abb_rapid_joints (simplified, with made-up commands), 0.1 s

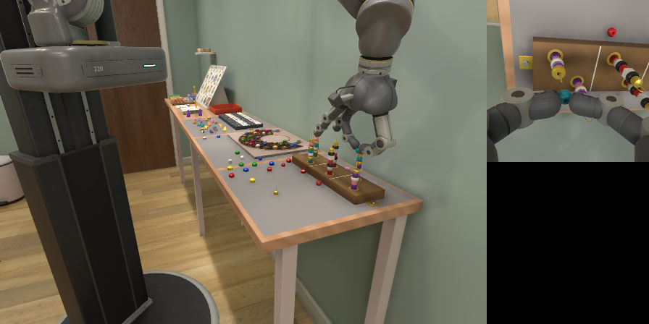R joints -45 57 -33 88 -112 -61 40, 603 286 926, -8 19 -98, -80 57 17, 6, tips 0 -19 158, 30 111 168, 0 11 160, -30 110 168. Torso joints 878. Base. Camera 693 -368 1138, -49 79 -36, 86 51 -3
MoveAbsJ [-44.7,57.0,-32.5,88.2,-111.6,-61.3,40.4], v10, fine, tool0;
g_MoveTo 6.4;
Set_thumb [0.0,-18.6,157.7];
Set_index [30.3,111.1,167.8];
Set_middle [0.0,11.2,159.9];
Set_ring [-30.3,110.2,167.6];
Set_torso [877.8];
Set_base [0.0,0.0,0.0];

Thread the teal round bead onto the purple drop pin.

MoveAbsJ [-44.7,58.0,-32.4,87.8,-111.4,-60.5,39.8], v80, fine, tool0;
g_MoveTo 2.1;
Set_thumb [0.0,-17.1,156.7];
Set_index [30.3,110.7,168.0];
Set_middle [0.0,8.9,158.6];
Set_ring [-30.3,110.7,167.0];
